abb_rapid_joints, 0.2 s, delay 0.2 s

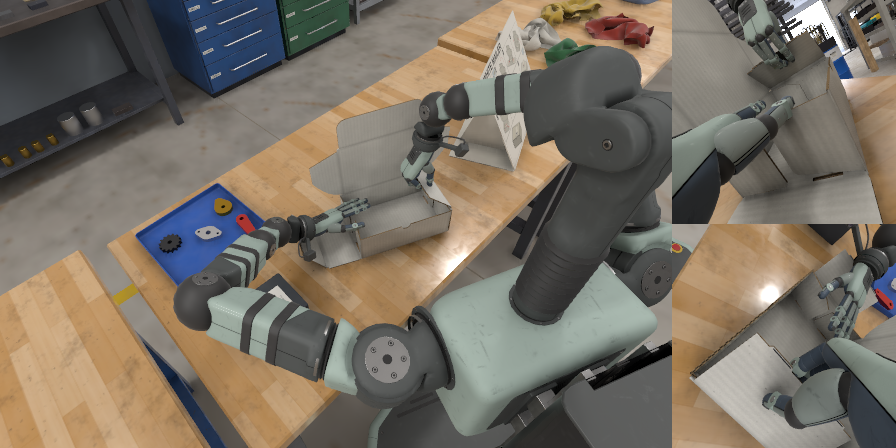R joints 145 4 31 96 17 -49 -77, 470 -85 132, -3 -45 -89, 6 89 -45, 0, tips 13 32 104, 18 42 105, 2 42 105, -9 43 103. L joints 101 53 52 98 -3 -38 -83, 477 112 30, -16 -55 -82, -40 80 -45, 41, tips 57 -74 72, 28 -123 78, 5 -132 82, -19 -123 79. Torso joints 616. Base. Camera -117 311 814, 62 -17 -76, -34 -94 -7
T_ROB_R: MoveAbsJ [145.0,4.5,30.6,95.6,17.4,-48.7,-76.8], vmax, fine, tool0;
T_ROB_R: g_MoveTo 0.0;
T_ROB_R: Set_thumb [12.8,32.1,103.5];
T_ROB_R: Set_index [17.9,41.9,104.7];
T_ROB_R: Set_middle [1.5,42.1,105.1];
T_ROB_R: Set_ring [-9.4,42.8,103.4];
T_ROB_L: MoveAbsJ [101.0,53.5,51.8,97.6,-3.2,-38.1,-82.6], vmax, fine, tool0;
T_ROB_L: g_MoveTo 40.7;
T_ROB_L: Set_thumb [57.0,-74.0,72.0];
T_ROB_L: Set_index [28.5,-122.7,78.5];
T_ROB_L: Set_middle [5.0,-132.0,82.0];
T_ROB_L: Set_ring [-19.4,-123.3,79.5];
Set_torso [616.0];
Set_base [0.0,0.0,0.0];

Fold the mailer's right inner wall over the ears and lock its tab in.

T_ROB_R: MoveAbsJ [146.4,12.5,29.1,98.6,14.2,-47.7,-79.4], vmax, fine, tool0;
T_ROB_R: Set_thumb [12.8,31.1,103.5];
T_ROB_R: Set_index [17.7,42.5,104.8];
T_ROB_R: Set_middle [1.5,43.0,105.1];
T_ROB_R: Set_ring [-8.9,43.0,103.4];
T_ROB_L: MoveAbsJ [100.3,53.0,51.2,97.6,-2.7,-37.6,-83.1], vmax, fine, tool0;
T_ROB_L: g_MoveTo 45.4;
T_ROB_L: Set_thumb [56.8,-69.3,77.6];
T_ROB_L: Set_index [28.5,-122.6,78.7];
T_ROB_L: Set_middle [5.1,-132.2,82.0];
T_ROB_L: Set_ring [-20.6,-120.8,83.0];
Set_base [-0.1,0.1,0.0];
